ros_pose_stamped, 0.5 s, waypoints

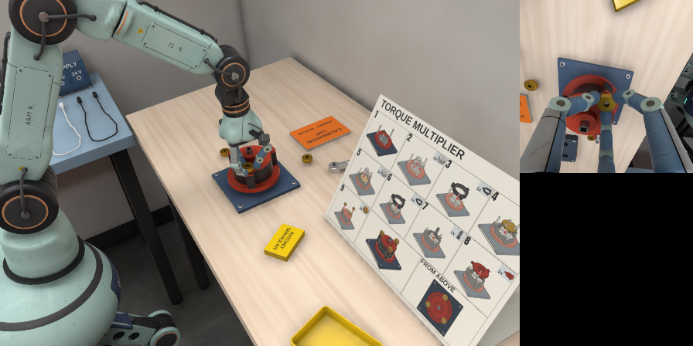R 420 -43 98, 0 0 -100, -95 33 -1, 22, tips 0 -19 146, 17 10 146, -17 9 146. Base. Camera 125 -910 791, 27 74 -62, 89 -44 -14
pose: {position: {x: 0.4199, y: -0.0431, z: 0.0985}, orientation: {x: -0.580, y: 0.814, z: -0.003, w: 0.001}}
gripper: {position: 0.0223}
thumb: {thumb_x: 0.0000, thumb_y: -0.0189, thumb_z: 0.1464}
index: {index_x: 0.0166, index_y: 0.0097, index_z: 0.1461}
middle: {middle_x: -0.0168, middle_y: 0.0093, middle_z: 0.1464}
base: {forward: 0.0000, left: 0.0000, turn_left: 0.000}

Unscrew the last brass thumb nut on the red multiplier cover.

pose: {position: {x: 0.4189, y: -0.0438, z: 0.1019}, orientation: {x: -0.121, y: 0.993, z: -0.005, w: 0.004}}
gripper: {position: 0.0324}
thumb: {thumb_x: 0.0000, thumb_y: -0.0244, thumb_z: 0.1462}
index: {index_x: 0.0206, index_y: 0.0119, index_z: 0.1454}
middle: {middle_x: -0.0214, middle_y: 0.0123, middle_z: 0.1463}
